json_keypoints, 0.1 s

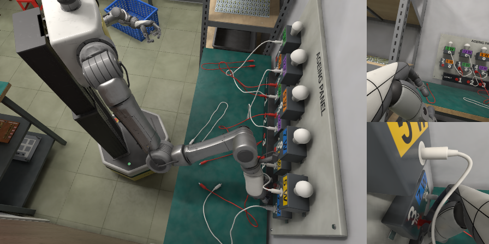R 478 -766 1002, 62 -20 -76, -57 -78 -25, 0, tips 18 41 122, 19 62 123, 7 48 68, -11 47 61. L 358 187 940, 17 -84 -52, -90 8 -43, 11, tips 17 -32 122, 18 -70 124, 7 -47 80, -11 -44 71. Base. Camera 143 -787 1868, 15 42 -90, 92 -38 -2
{"right": {"points": [404.1, -741.6, 1093.5, 483.9, -758.2, 1004.8, 472.5, -773.8, 999.7], "thumb": [18.0, 40.8, 122.3], "index": [18.9, 62.0, 123.1], "middle": [7.3, 48.2, 68.2], "ring": [-11.2, 46.7, 60.7]}, "left": {"points": [337.5, 287.9, 1002.3, 344.2, 188.6, 933.6, 372.0, 186.1, 946.8], "thumb": [16.5, -31.6, 122.2], "index": [17.8, -70.2, 123.9], "middle": [7.1, -47.1, 79.6], "ring": [-10.8, -43.9, 70.9]}, "base": [0.0, 0.0, 0.000]}

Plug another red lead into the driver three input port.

{"right": {"points": [407.0, -743.8, 1093.3, 486.9, -760.6, 1004.9, 475.5, -776.3, 999.8], "thumb": [16.0, 33.8, 122.3], "index": [17.9, 68.0, 123.1], "middle": [7.3, 45.2, 77.2], "ring": [-11.2, 43.9, 67.4]}, "left": {"points": [338.9, 286.6, 1002.3, 345.2, 187.4, 933.3, 373.3, 184.9, 946.5], "thumb": [16.1, -31.8, 122.2], "index": [17.9, -70.5, 123.0], "middle": [7.1, -47.2, 79.8], "ring": [-10.8, -44.0, 70.8]}}
